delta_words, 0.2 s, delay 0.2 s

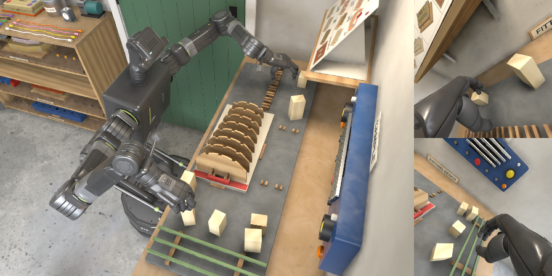R -136 830 464, 3 100 -1, 93 -3 -37, 16, tips 15 32 124, 24 62 125, 7 62 125, -10 40 66, -21 39 60. L 269 942 1126, 21 97 11, -98 21 5, 67, tips 15 -6 125, 24 -88 126, 7 -88 125, -10 -40 66, -21 -40 59. Base. Camera 1071, -6 76 65, 100 8 0

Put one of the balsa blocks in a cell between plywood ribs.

R right 0 close 1t500500500i500500500m500499500r500501499l500500499 L right 29 down 4 away 20 tipnear 3 ccw 18 tipleft 2 close 1t500500500i500500500m500500500r500500500l500500500 B500500500
